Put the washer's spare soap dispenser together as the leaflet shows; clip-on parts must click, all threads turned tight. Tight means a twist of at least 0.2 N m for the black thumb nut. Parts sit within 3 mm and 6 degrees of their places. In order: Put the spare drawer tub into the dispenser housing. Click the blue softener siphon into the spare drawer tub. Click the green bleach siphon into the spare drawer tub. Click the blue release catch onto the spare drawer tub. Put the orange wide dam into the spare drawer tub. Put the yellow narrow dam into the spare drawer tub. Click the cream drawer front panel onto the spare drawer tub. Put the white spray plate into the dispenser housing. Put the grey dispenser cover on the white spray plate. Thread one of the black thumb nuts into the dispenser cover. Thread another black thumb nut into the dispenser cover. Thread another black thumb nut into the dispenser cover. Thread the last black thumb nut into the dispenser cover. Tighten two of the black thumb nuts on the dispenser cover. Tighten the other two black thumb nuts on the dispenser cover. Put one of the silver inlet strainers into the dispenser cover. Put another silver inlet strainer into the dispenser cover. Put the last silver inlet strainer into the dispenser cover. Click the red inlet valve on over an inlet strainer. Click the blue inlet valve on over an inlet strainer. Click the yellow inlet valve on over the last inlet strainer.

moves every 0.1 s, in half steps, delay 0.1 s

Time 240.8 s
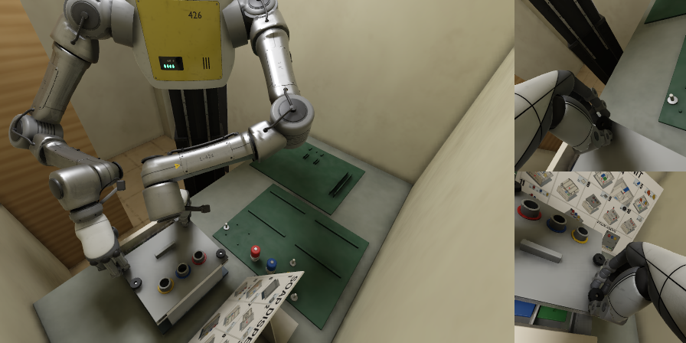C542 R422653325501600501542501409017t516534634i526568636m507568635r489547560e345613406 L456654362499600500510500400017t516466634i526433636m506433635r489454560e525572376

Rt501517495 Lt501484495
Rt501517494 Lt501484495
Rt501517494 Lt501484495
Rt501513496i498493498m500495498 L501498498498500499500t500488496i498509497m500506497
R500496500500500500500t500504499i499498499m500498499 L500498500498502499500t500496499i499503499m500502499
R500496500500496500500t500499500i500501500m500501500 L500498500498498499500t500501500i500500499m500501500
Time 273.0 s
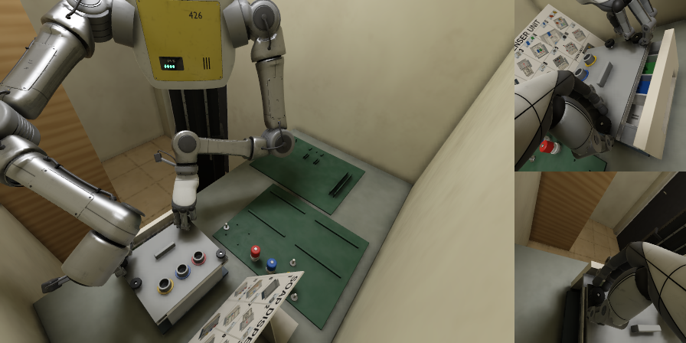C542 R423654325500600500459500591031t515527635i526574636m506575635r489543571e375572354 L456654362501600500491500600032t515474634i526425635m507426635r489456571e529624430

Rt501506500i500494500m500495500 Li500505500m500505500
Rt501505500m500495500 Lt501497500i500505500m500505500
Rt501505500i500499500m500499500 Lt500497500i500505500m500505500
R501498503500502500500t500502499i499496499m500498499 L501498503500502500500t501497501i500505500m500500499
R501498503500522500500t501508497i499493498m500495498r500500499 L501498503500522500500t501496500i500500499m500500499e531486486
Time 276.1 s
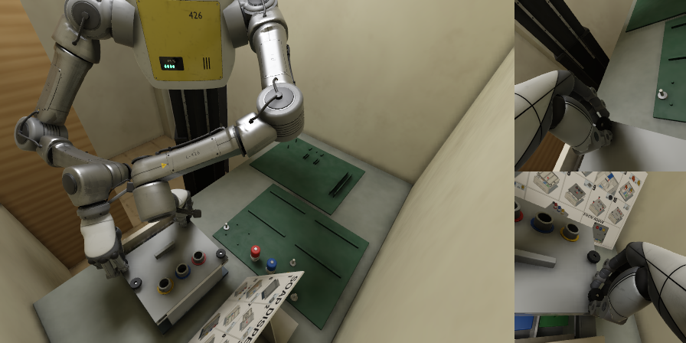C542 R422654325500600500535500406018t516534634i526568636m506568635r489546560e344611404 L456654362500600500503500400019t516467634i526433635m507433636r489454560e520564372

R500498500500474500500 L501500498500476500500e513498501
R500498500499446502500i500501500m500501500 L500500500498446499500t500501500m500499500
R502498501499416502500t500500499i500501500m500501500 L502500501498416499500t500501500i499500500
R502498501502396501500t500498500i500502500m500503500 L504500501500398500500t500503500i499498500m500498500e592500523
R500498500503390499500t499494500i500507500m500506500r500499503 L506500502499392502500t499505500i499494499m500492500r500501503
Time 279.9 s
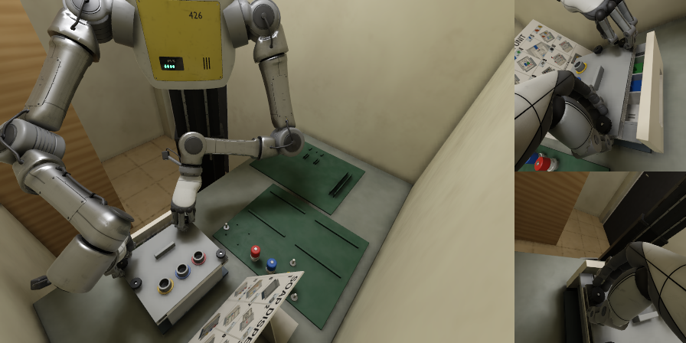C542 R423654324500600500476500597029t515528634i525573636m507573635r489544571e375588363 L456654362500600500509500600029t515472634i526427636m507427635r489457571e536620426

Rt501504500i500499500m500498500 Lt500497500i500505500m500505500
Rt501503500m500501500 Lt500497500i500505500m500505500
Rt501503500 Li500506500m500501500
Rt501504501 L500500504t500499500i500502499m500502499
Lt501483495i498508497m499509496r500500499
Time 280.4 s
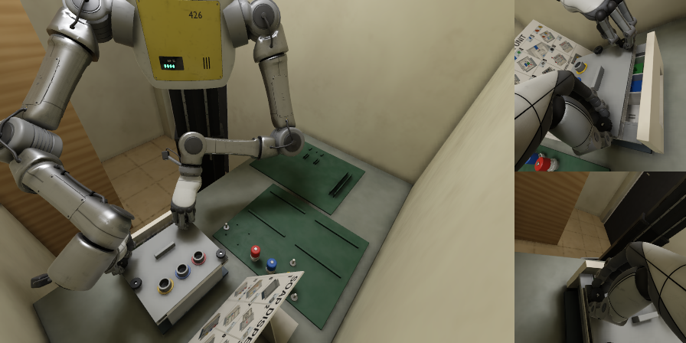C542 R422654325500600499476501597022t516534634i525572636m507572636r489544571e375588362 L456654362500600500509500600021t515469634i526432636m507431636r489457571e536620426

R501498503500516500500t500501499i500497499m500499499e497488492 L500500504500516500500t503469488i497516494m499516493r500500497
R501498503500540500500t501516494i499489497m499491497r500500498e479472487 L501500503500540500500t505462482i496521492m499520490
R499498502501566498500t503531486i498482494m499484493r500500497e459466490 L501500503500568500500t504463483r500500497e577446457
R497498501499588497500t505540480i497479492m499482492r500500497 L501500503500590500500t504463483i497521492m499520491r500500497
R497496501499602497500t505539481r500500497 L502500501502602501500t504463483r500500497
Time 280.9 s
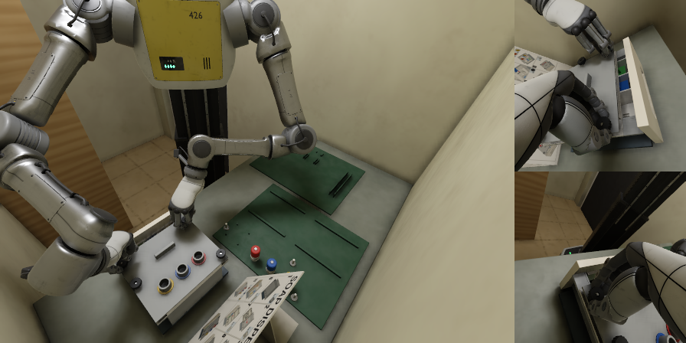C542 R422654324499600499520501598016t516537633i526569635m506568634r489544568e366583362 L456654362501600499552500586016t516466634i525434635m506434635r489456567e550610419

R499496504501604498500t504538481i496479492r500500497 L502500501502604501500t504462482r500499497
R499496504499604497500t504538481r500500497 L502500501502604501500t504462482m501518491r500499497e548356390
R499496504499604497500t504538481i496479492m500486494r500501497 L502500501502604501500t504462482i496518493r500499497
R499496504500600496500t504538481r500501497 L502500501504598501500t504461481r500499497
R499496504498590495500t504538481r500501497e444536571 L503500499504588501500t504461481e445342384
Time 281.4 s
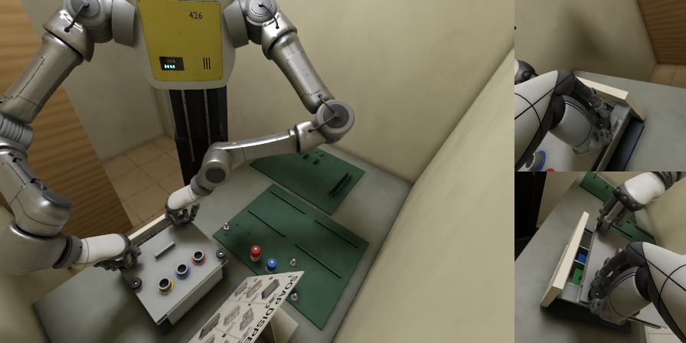C542 R422654324498600500591501542015t516536634i527569635m506567634r489545563e346590377 L456654362501600499600499509016t516467634i525435635m505434635r489455562e558573391

R500496504497584497500t504538481 L503500497503582499500t504461481r500499499e426384411
R502496505498586499500t504538481i496478492r500501498 L503500497501584498500t503462482i497519492r500499499
R503496503498588499500t504538481 L501500498500588500500t503463482
R503496503497580497500t504538481r500501499 L500500500502582501500t503463482i497521491
R505496504496566499500t504537481 L500500500503568499500t503463482
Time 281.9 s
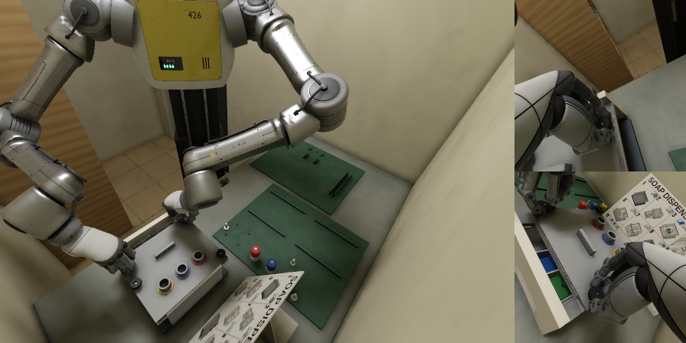C542 R421654325500600501594501467015t516537634i528569635m506566634r489546560e338601395 L456654362500600500579500439015t516465633i526433635m505434635r489454560e543561378

R505496504498556499500t504538481 L499500502501558498500t503463482e439506480
R505496504498552499500t504538481 L499498502498554499500t502464482
R506496502498552499500t504538481e542556547 L499498502498554499500t502463482
R506496502497554501500t504538481 L499500502499554497500t502464482
R504496501497554501500t504539481 L497500501501556498500t502464483i495522491
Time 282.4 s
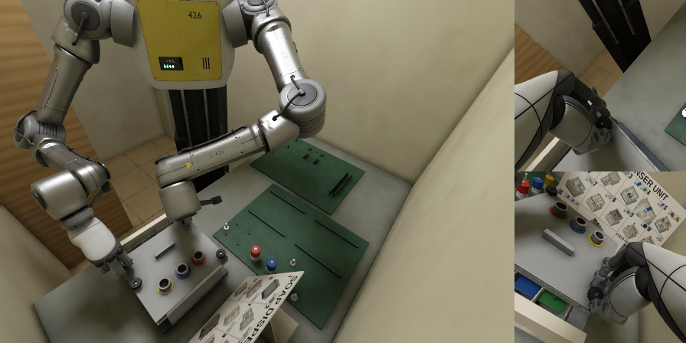C542 R421654325500600501568500427014t516536634i528568635m506565634r489546560e345614408 L456654361499600500541500409015t516465633i527432635m505436634r489454560e530562374

R504496501497554501500t504539480 L501498503501556498500t502464483m500516492
R506496502499548502500t504538480i494478491 L503498503498548499500t502464483i495524490m500514493
R506496500499538502500t504538480m501489495 L503498503498538499500t502464483i496525490
R504496500497524501500t504538481 L503498503499524497500t502464483m501512494e470494495
R504496500497512501500t505538481 Lt502464483
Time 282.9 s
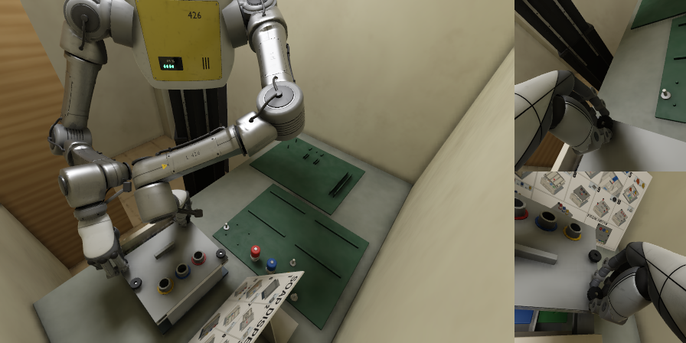C542 R421654326500600500537500407014t516536634i529568635m507565634r489546560e357622415 L455654361500600500505500400014t516465633i526431636m505438634r489454560e520562372

Rt505539480 L504498501500504500500t501464483
Rt505539480 Lt501464483
Rt505539480 Lt501464483
Rt504535483i494479491m499490495 Lt500468486i496523491m501512494
Rt502517494i497491497m500495498 Lt500485495i498511497m501505498
Rt500499500i500501500m501500500 Lt500500499i501500500m499500500
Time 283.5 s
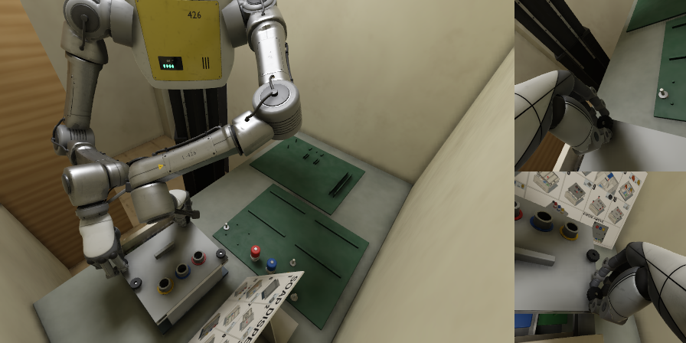C542 R421654326500600500536500407015t516536634i528568635m506565634r489546560e357623415 L455654361500600500504500400015t516465633i525431636m505437634r489454560e519562372

Rm501501500 Lt500501500i501500500m500499500
Ri500501500m500501500 Li500500499
R504496501500480500500t500501500i500501500m500501500 L506498502498480499500i499500500m501499500
R504496501499450502500t500500499i500502500m500502500 L506498502498450499500t500501500i499499500m500498500
R504498501499418502500t499496499i500505500m500506500r500499502 L506498502499418502500t499505500i500495500m500493500r500501502e574502514
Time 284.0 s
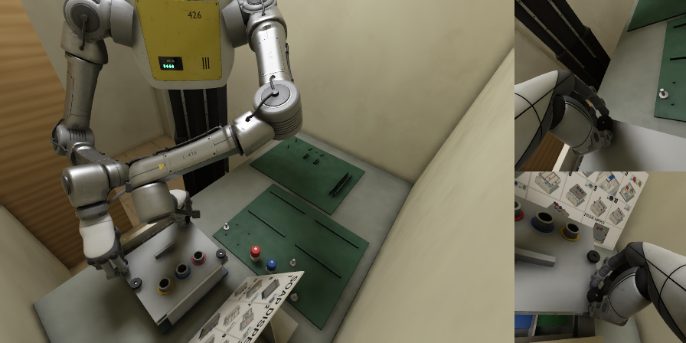C542 R422654325500600500545500411021t515532634i529570635m507568634r489546560e352619412 L456654361501600500513500401019t516467633i526429636m504435635r489454560e523563373

R502498501500396500500t499493499i499506500m500510500r500499505 L505500504499396502500t499508500i500494499m501489500r500501505
R498496499501398498500t499493500i498504500m500508501r500499506e429400407 L505498504499398502500i500497499m502490500r500503507e594492524
R496496500503416499500t500497500i498501500m500503501r500499506 L503498503499414502500t499504501r500502507
R497494501501446496500t500500501i498500500m500499501r500499505 L500498504500444504500t500501501i500501500m502497501r500501505
Rr500499504 L500498504500474504500i500499500m501496501r500500504
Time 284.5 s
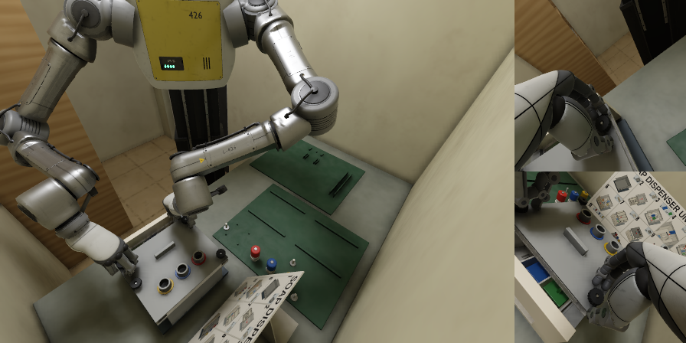C542 R422654325499600499596501471035t514525634i527575635m507577635r489544568e337599393 L456654362502600500580499440036t514475634i526424635m506423634r489457568e543560377

Rt500501500 Lt501490499i500503500m500503500r500500501
R501498503502500501500t500501500m500499500 Lt502481496i499508499m499508498r500499497
Rr500500501 Lt502478494i499510498m499511497r500500497
L501498503t499505501i500499501m500499501r500500502
Rt501503500i500497500m500496500 Lm501498502
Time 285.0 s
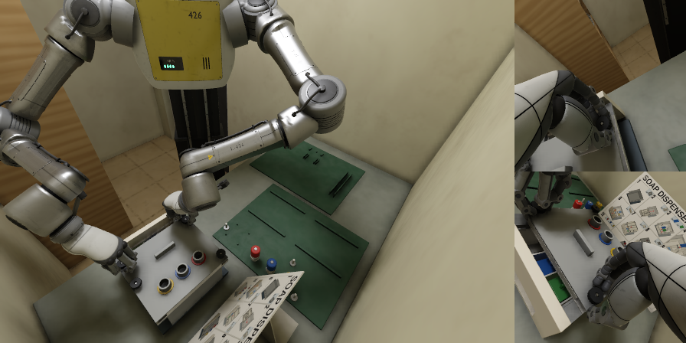C542 R422654325500600500597500475033t515526634i526575635m507575635r489544571e337598392 L456654362500600500584500445019t516465633i525430634m506430633r489456568e544560378

R500500504t501505500i500496500m500495500 L500498504500500500500t500494499i500502500m500501500r500500502
Ri500496500m500495500 Lt502475492i499512497m500512496r500500497
Rt501504500i500496500m500495500 Lt505462483i498520493m499518492
Rt501504500i500496500m500495500 Lt504463482r500500497
Ri500495500m500501500 Lt504464482i497518493m499516493r500500497
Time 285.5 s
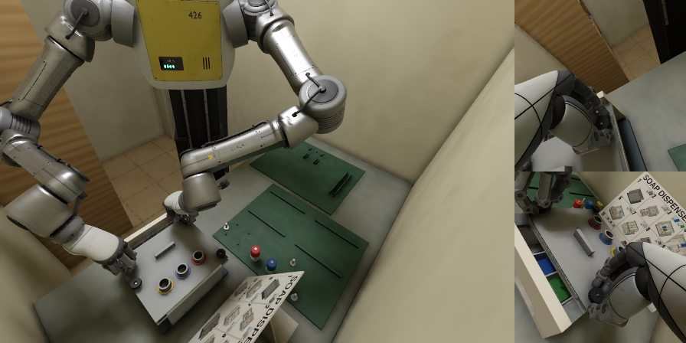C542 R422654325500600500597500475022t515532634i526570635m507569636r489544571e337598392 L457654362500600500584500445016t516464633i526432635m506432633r489456568e544560378

Ri500499500m500498499 Lt504464483r500500497
Rt502519494i498492497m499490496r500500498 Lt504465483r500499497
R501498503500516500500t503530488i498486494m499485493r500500497 L500500504500516500500t504464482r500499497
R501498503500536500500t503528489i498486495m499486494r500500497 L501498503500538500500t504464482r500499497
R502498505499548502500t503529488i498484495m500487494r500500497 L499498502500548500500t504464482r500499497e456508487
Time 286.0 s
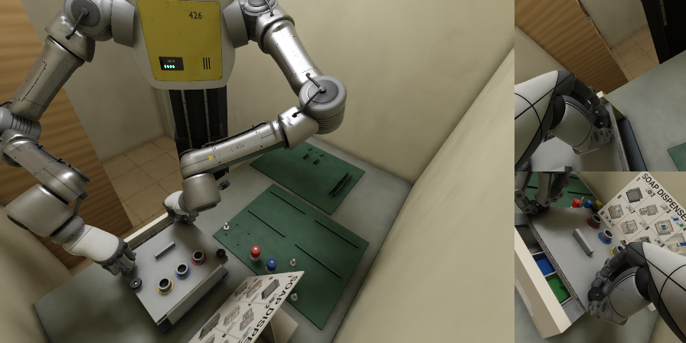C542 R422654325500600500595500468016t516535634i526569635m506566634r489544569e337601395 L457654362500600500579500439016t516464633i525431635m505432633r489455563e542562377

R504496506499548502500t503533485i496482494m500486494r500500497 L499498504500548500500t504465483i498520493r500499498
R504496506498546499500t504537482i496480492m499484492r500500497 L499498504498546499500t503465483r500499499
R504498506498546499500t504537482m499483492r500500497 L500498504498546499500t503465483r500499499
R502496505497546501500t504537482i496481493r500501497 L502500505501548498500t503465483m501513494
R505496504499546502500t504536482r500501497 L502500505501548498500t503465483e447502488
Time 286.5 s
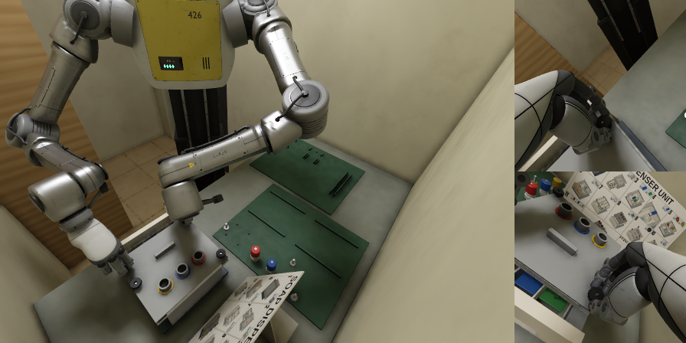C542 R421654325500600501573500432015t516536633i528568635m507566634r489544564e343611406 L456654361499600500548500412015t516464633i526431635m505434633r489454560e531563374

R505496504499548502500t504536482i495480492 L504500506500548500500t503465483i496521492
R508496507498546499500t504536482m498485493r500501498 L504500506498548499500t503465483
R508496507498542499500t504536482i496478491m498486493 L507500505499542497500t503465483m500510496
R510496506499534502500t504535483i495477491m499492496r500501499 L509500506499534497500t503465483m500508496
R512496507499522502500t504535483r500501499 L509500506498522499500t503465483i498523491
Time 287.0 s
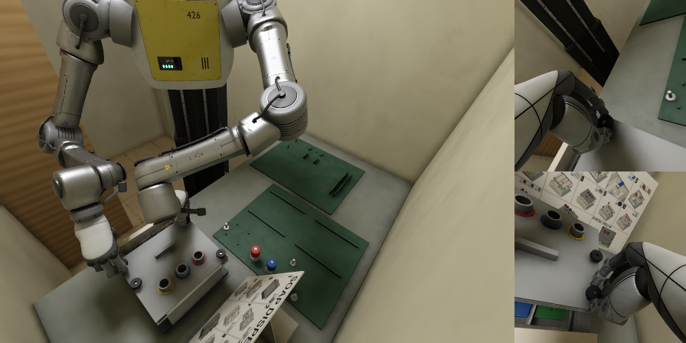C542 R420654325500600500542500409010t517538633i526571636m506556630r489546561e354620413 L455654361500600500510500401014t516463633i525429635m505438632r489454560e521563372

Rt503535483i496475490m500504503 Lt503465483
R515496506t503534482i496474489 Lt503465483m501506497
Rt503535482 L511498504t503465483
Rt502531486i496477491 Lt502468485i496521492
Rt501515495i498489497m500499500 Lt501485495i498510497m500503499
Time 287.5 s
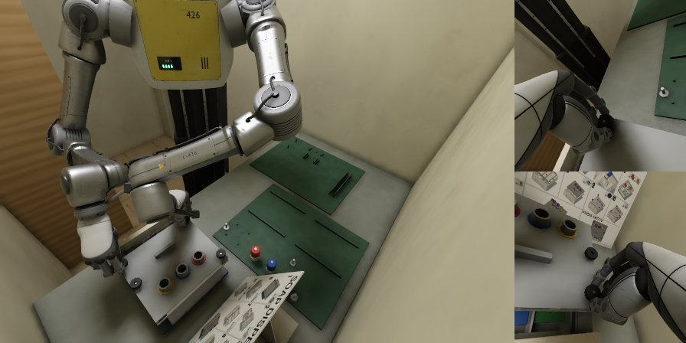C542 R420654325499600500536500407010t517538633i526571636m506556631r489546560e355621414 L455654361500600500504500400014t516464633i525429635m506438632r489454560e520563372

Rt500499500i500500501m500499499 Lt500501500i501500500m499500500
Ri500501500 Li501500500
Rm500501500 Li500499500m500499500
R513498505500480500500t500501499i500501499m500502500 L509500504500480500500t500499500e507498498
R513498505500450500500t500500499i500502500m500504501 L509500504500452500500t500500499i500498500m501498499
R513498505503418499500t499495500i500506500m501511503r500499502 L509500504500422500500t499505500i500495500m501494500r500501502
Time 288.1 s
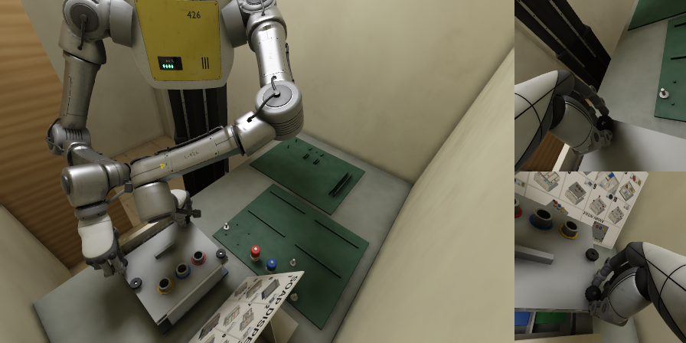C542 R420654325499600500545500410014t516534633i526573635m505554629r489546560e351618411 L455654361500600500514500401019t516467633i526428635m505435633r489454560e524562372

R512500507503394499500t499492501i500507500m501522506r500499505e417406416 L509500504500396500500t499507500i500496500m501491501r500501505e592500523
R512498507503398499500m502528508r500497507e439406414 L509498506500398500500t499507501i500498500m502490502r500503507e589492524
R512498509503414497500m503531509r500498507e469422421 L509498506501414503500t499506501i500501500m501495502r500502507e573490522
R509500510501444496500t500499500i500499500m503526506r500499505e488452448 L504498506500444504500t499504501i499501500r500501506
R501496503501476498500m500501501r500500503 Lt500499500m500499501
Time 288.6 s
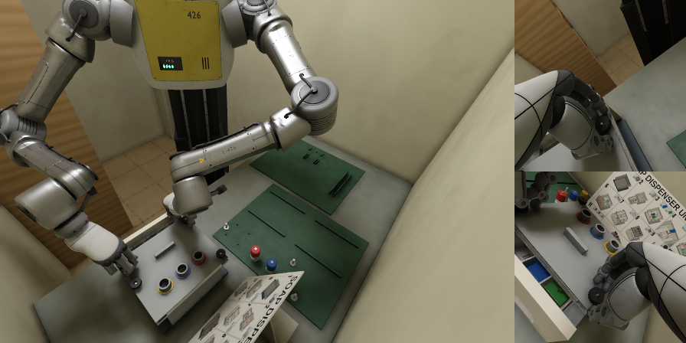C542 R422654325499600500596501470039t515526634i526580635m508583636r489543568e337598393 L457654362501600500581499441035t514475634i526424635m507424635r489457568e543560377

R497498501i500497500m499493500r500500502 Lt501492499i499503499m500502499r500500501
Rm499490499 Lt501486498i500505499m500504499r500500497
Ri500497500m500494499 Lt500501500i500499500m500499500r500500499
Lt499506501i500498501m500498501r500500502
Lt499507501m500498501
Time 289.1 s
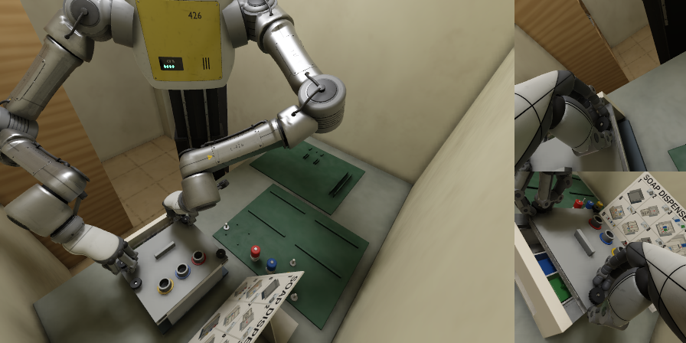C542 R422654325500600500597500475034t515526634i526576635m507576635r489543571e337597392 L456654362500600500584500445028t515470633i525426635m507425635r489457569e544560378

R505498504 Lt499505501
Lt499504501
hold
R502498501
hold
Rt500501500i500497500m500498500 Lt500498500i500503500m500502500
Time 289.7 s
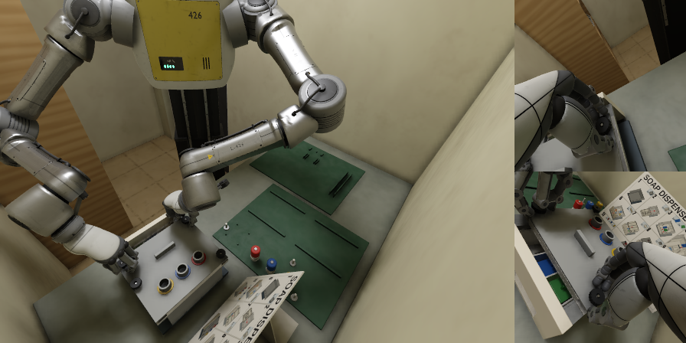C542 R422654325500600500597500475033t515526634i526575635m507576635r489543571e337597392 L456654362500600500584500445034t514475634i525425636m507424635r489457571e544560378

R501498503t500503500i500495500m500495500 L504502501t501494500i500506500m500505500
R499496502t501503500i500495500 L504504501m500505500
R499496502498500499500t501504500i500494500m500495500 Lt501494500i500506500m500505500
Ri500494500m500495500 Lt501494500i500501500m500505500
Rt501503500i500497500m500495500 Lt501493500m500500499
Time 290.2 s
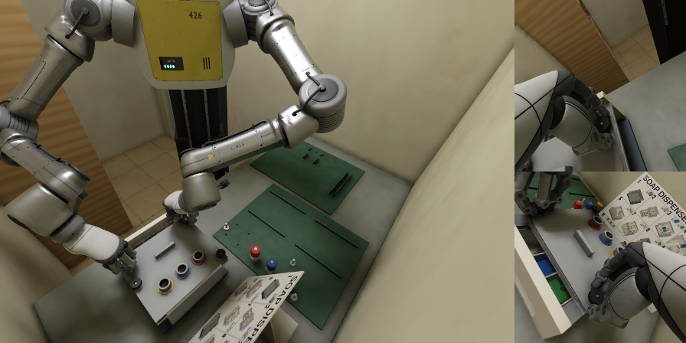C542 R422654325500600500597500475022t515530634i526568636m507569636r489543571e337597392 L456654362500600500584500445023t515470635i525431636m507430636r489457571e544560378

Rt501503500i499500499m500500499 Lt501493499m500499499
Rt501504500 L503506503t501492499
R499500504500506500500t501510498i499492498m499493498 L502506505500506500500t501492499
R500498504500526500500t502524491i498483495m499485494r500500497 L501506503500526500500t500497499i500503499
R501498503500544500500t504536483i496476491m498478490 L501506503500542500500t502481494i499511497m500509497r500500498
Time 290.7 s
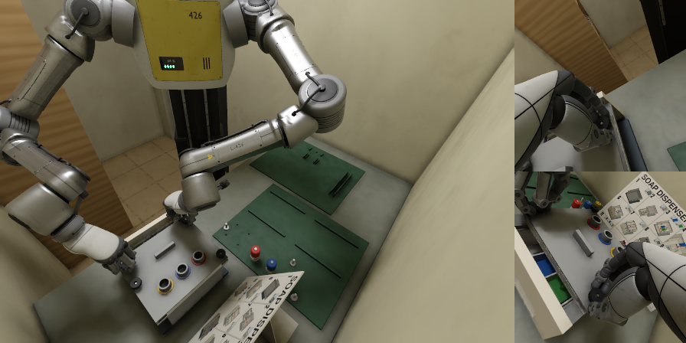C542 R422654325500600500595500468018t516534634i527567635m507568635r489543570e336599394 L457654362501600500579499439020t516465635i525429636m507428635r489457571e542560377

R501498503500548500500t504537482r500500497 L501506503500548500500t504468486i498519493m499516493r500500497
R501498503499548502500t504536483i496480492r500500497 L501504503500548500500t505460480i497523492m499520491r500500497e453510488
R502498501497546501500t503533485m502482491r500500497 L499504502500546500500t505461480i497520492r500500497
R502498501498546499500t503535483i495479492m502481491r500500497 L497502501500546500500t504462481r500500497
R503498503500546500500t503536483r500501497 L495502502500548500500t504464482i496515494m501521491r500500497
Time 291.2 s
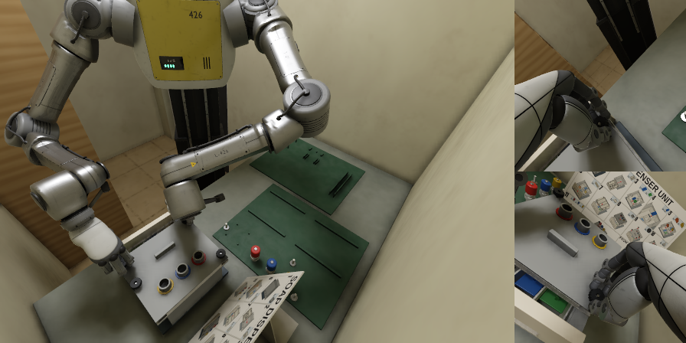C542 R422654325500600500573500432015t516534634i528565635m505566635r489543565e342610405 L457654361500600500548499412013t517462633i527436634m504429635r489457567e533562375

R503498503500546500500t503537482r500501497 L495502502500548500500t504464481m501521490r500499497
R503498503497546501500t503536483i495478491m502483492 L497502503500548500500t504464481i495517493r500499497e447498488
R502498501497544501500t503536482m502482491r500501498 L497502503500546500500t504464482r500499497
R500498500499538502500t503536483i496480491 L496502505500540500500t503464482r500499497
R500498500499528502500t502536483m500479490r500501499 L492502503500530500500t503465482
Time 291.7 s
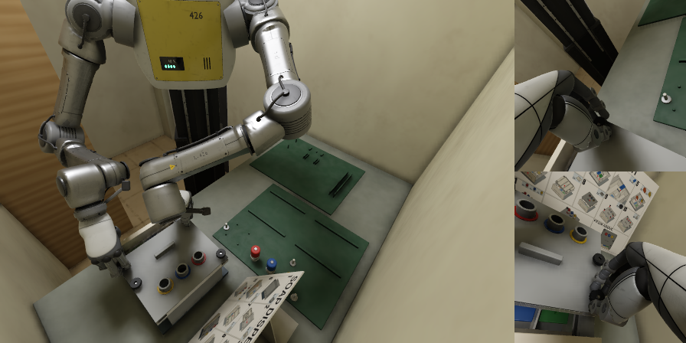C542 R423654326500600500542500409014t516535633i527563635m505567636r489545561e353620412 L458654361500600500511500401012t517461633i524437634m504429635r489455562e522562372

R498500499499516502500t502536483i495482492m500479489r500502499 Lt503465482i498514495m501522490r500499499
Rt502536482 Lt503465482r500499499
Rt502536482 Lt502465483i498513495
R494498498t502535483i497484493m502477488 Lt502465483
Rt500523491i498490496m502484493 Lt501476490i499508497m502516494
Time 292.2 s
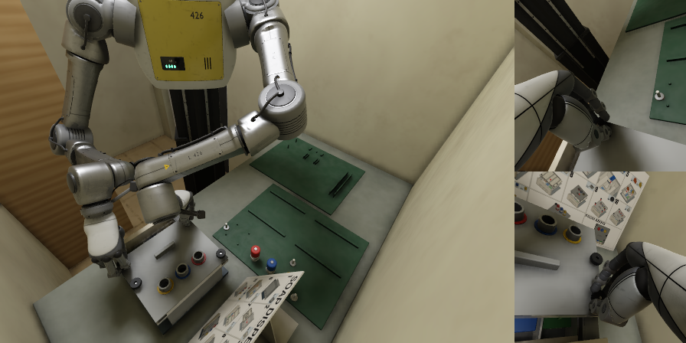C542 R423654326499600500535500407013t516536633i525561635m506569636r489547560e356622413 L458654361500600500505500400011t517461633i524438634m503429635r489454560e521562372

Rt500506498i499498499m499495498 Lt500494498i500502499m501504499
Rt500500501i499501500m497499500 L490502505500504500500t500501500i500499500m500499500
Rt500499500m499500500
R492500499500490500500i499501500m499500500 L492502503500492500500i499500500m500499500
R494500500500464500500t500501499m499501499 L491502505500466500500t500501500i499500500m500499500
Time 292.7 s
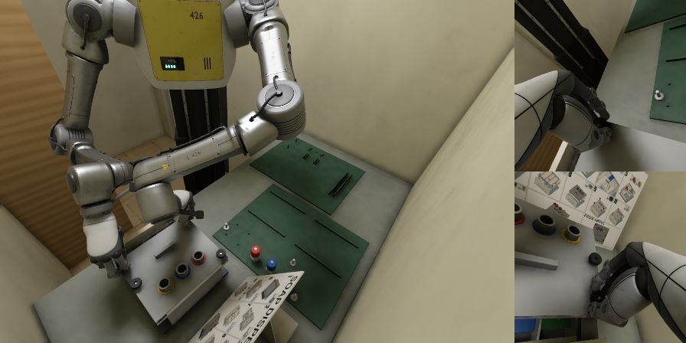C542 R423654326500600500537500407019t516532634i526565635m504569636r489547560e355621413 L458654361500600500506500400015t516463633i525436634m503427635r489454560e521562372

R496500500500434500500t500499499i499502499m499503499 L491502505499436502500t500503500i499497500m500496500e552502510
R496500500502406501500t499495500i500508499m500507500r500498504 L491502505499408502500t498510500i500491500m501492500r500502504
R496498500503394499500t499493500i500510499m502505500r500497507 L497502503499394502500t498511500i500491500m501491501r500501506
R496496499501404498500t499495501i500509500m503502500r500497507e448402413 L501502503499404502500t498510500i500492500m503492501r500501507e585496525
R500496500501428496500t500499501i500503501m501500500r500499506 L501500503500428504500t499508501i499496500m503498500r500501508
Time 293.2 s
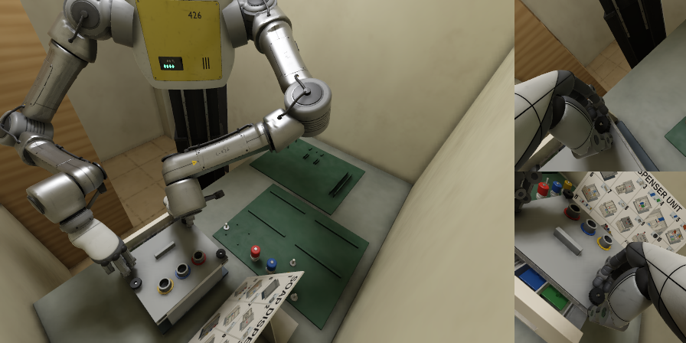C542 R422654325498600499591501459034t514525633i525576634m505575635r489544567e337601396 L456654362502600499573498432037t515474633i525424635m505417635r489455566e540561376

R501496503501460496500i500499501m501500500r500500504 L502500505501462503500t500501501i500500501m502504500
Rm501500500 L502500505501486503500i501502500
R499496504 Lm500505500
Rr500500501 Lt500497500m500501500
Rt500502500i500498500m500498500 Lt501484497i499507499m500507498r500500498
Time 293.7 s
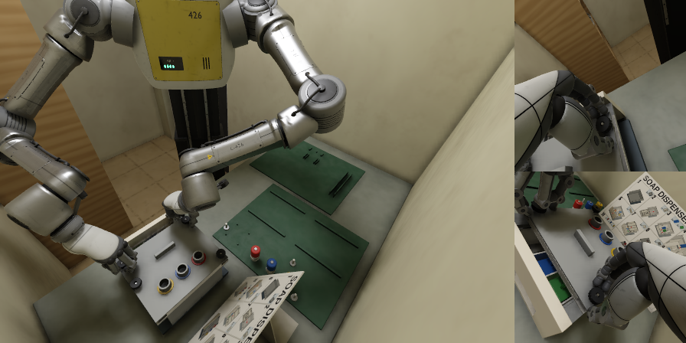C542 R421654325500600499597500476033t515526634i525575635m507575635r489544571e336596391 L456654362501600500584499446038t514476634i526424635m507421636r489456572e544560378

R504498501502500501500t501505500i500495500m500495500 L505502504t503470491i498514497m499513495r500500497
L505502504499500502500t504462484i498518494m499520492r500500497
R501498503t501504500i500495500m500495500 L505500504t503469486i498512496r500500497
Rt501504500i500495500m500495500 Lt503468486i498514496m499524492r500500497
Ri501500500m500495500 Lt503468486m499525491r500500497
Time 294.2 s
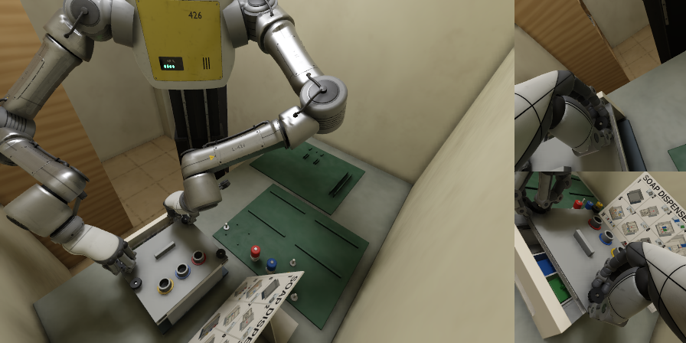C542 R422654325500600500597500476021t516532634i525570636m507569636r489544571e336596391 L457654362499600500584501445022t516465632i525432634m506420635r489456567e545561378

Rt500501499i500498499m500498499 Lt503468486r500499497
Rt501516495i499490497m500491496r500500498 Lt503467485r500499497
R501498503500506500500t503531488i497482494m499484492r500500497 L504500501501504498500t503467485r500499497
R500498504500526500500t505538482i496478492m499479490r500500497 L504500501500524500500t503467485r500499497
R502498505500544500500t504537482m499481490r500500497 L504500501498542499500t503468485e462508487
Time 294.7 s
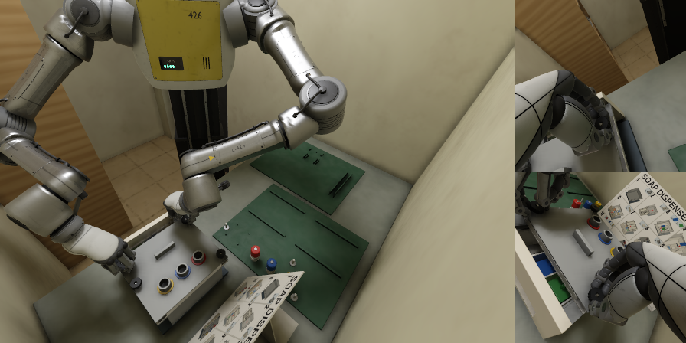C542 R422654325500600501595500468016t516535633i526569635m506566635r489544568e336597393 L457654362499600501579501439022t516465632i525432634m506421636r489455562e543562378

R502498505500548500500t504537482i497477491m500482491r500500497 L501500503499548497500t502468485r500499498
R504498506500546500500t504537482i497477491r500500497 L499500502499548497500t502469486r500499499
R504498506499546502500t504537482r500500497 L500500500498546499500t502469486
R504498506499546502500t504538481i495480492r500501497 L498500499498546499500t502469486
R504498506499548502500t505538481m497481491r500501497 L496498500498548499500t501470486e446498485
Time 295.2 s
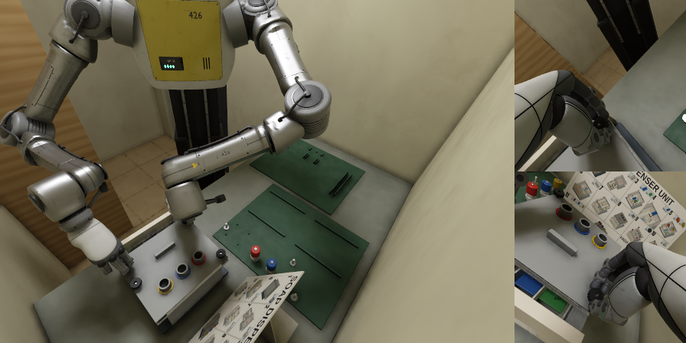C542 R422654325500600501574501432016t516535634i527566635m509567635r489544563e341608403 L457654362499600500548501412019t517463632i525434634m503422636r489454560e534563375

R502498505498548499500t505538481 L496498500499548497500t501470486m503524490
R502498505498546499500t505538481m497480490r500501498 L497498503499548497500t501470486i498513495
R505498504499544502500t505538482 L500498504499546497500t501470486i497515494m504521490
R505496504499540502500t505537482i494480492m499482492r500501499 L502498505499540497500t500470487m504521491
R506496502499530502500t505537482m500483492 L506498507499532497500t500470486i497518493
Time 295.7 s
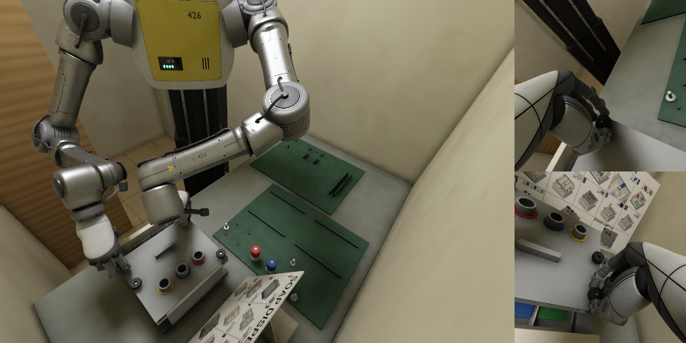C542 R421654326501600501540500408014t516536633i529567635m505565634r489546560e351618411 L455654361499600500509500400020t516463632i526430635m503425635r489454560e522563372

R506496502499518502500t505537482i493479491 Lt500470486i497519493
Rt505537482 Lt500470486
R504498501t505537482 Lt500470486
Rt505537482i496477491 L511498504499506497500t500470486
Rt505538482m499484492 Lt499470486
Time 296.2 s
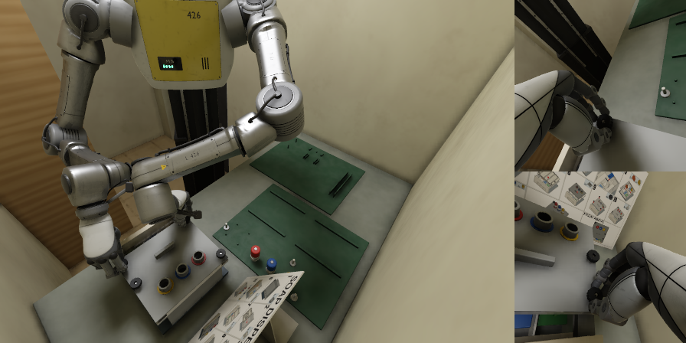C542 R421654325500600501536501407015t516535634i526568635m506565634r489546560e353620412 L455654361498600500505500400019t516464632i527430635m503426635r489454560e521563372

Rt505538482 Lt499470487
Rt503526490i496485495m500490495 L513498505t499480492i497513496m503513494
Rt501506498i498496499m501499499 Lt500495498i499503499m501503499
Rt500499500i499500500m501502501 Lt500501500i500499500m500499500
Ri500501500m500501501
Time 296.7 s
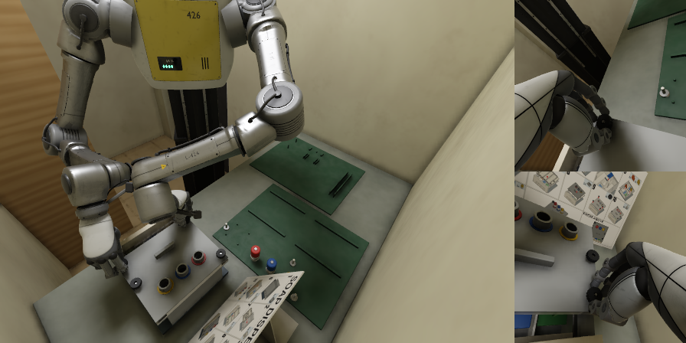C542 R421654325500600500535500407018t516533634i527569636m506565634r489546560e354620412 L455654361498600500505500400021t516465632i527429635m501426635r489454560e521563372

Rt500501500i500501500m500501500 Li500499500m501498500
Rt500501500i500501500m500501500 Lt500501500i500499500m501497500
R505496504500492500500t500498499i500504499m501504499 L510498506501494498500t500502500i500497500m501495500e497494497
R505492504500468500500t499493500i499507500m501509500r500499504 L507494505501470498500t500502500i500498500m501496500
R501488503500440500500t499492500m501510500r500497507 L501488503501442498500
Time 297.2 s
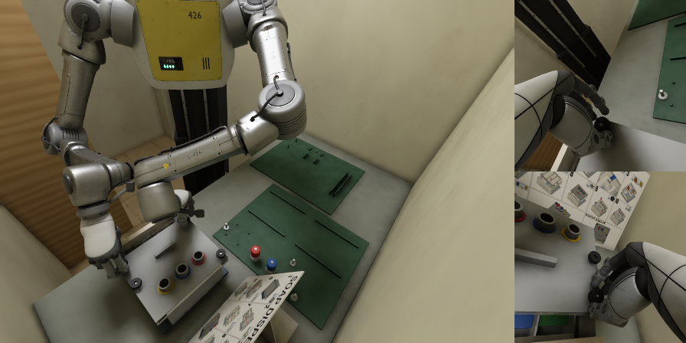C542 R423653326500600500544501410027t515529634i527574635m507572635r489546561e351618410 L457654362500600500514500401029t516468632i527426635m502421636r489454560e523562372

R497480501500414500500t499496500i499502500m500506500r500497507 L499480502500416500500m501501500e578492516
R498474499501398498500m500501500r500499506e421392411 L501474503499398502500t499503501m502502500r500502504e599480522
R499470497503392499500t500501500m500498500e445386399 L506470500499392502500t499505501i499499500m503503499r500501506e604470526
R504470495503394499500e480398398 L514472497499394502500m503503500r500501506e595462527
R508474490503402497500r500500501e514422404 L522478487499402504500t499503501i499499501m502502500r500501506e578458526
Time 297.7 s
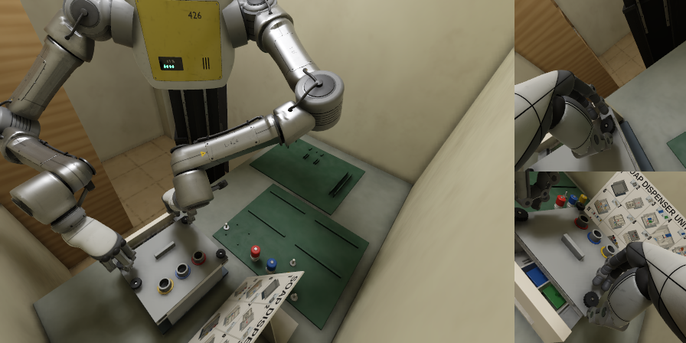C542 R422648325498600500598502478034t514526634i526576635m507576635r489543570e335593389 L458648361502600499585498448032t515472633i526425635m505423635r489455566e546555377

R513482488503412497500r500500501 L530486479499410504500r500501505e567468526
R518488486503412499500 L537490472500414504500r500501503e583534556
R523492479502408501500 L544494466500410504500m501500500e593604590
R530494478502404501500 L555498457499402504500r500500501e580630607
R533496476502398501500 L563498450496396500500e551628604
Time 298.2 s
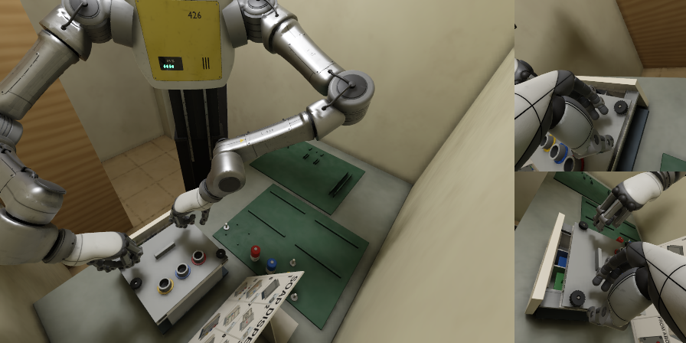C542 R427646320500600500582501557034t515526634i526576635m507576635r489543571e352583368 L468646352500600502596499529033t515474634i526425636m507424635r489456571e566567394

R534496475502392501500 L562498445496392500500
R532496474502390501500 L561500442496390500500
R530494478499390502500e652454448 L558500445496390499500
R526496482499390504500e639440458 L551500453496388499500
R520494487499398504500e616440468 L537498465496396499500
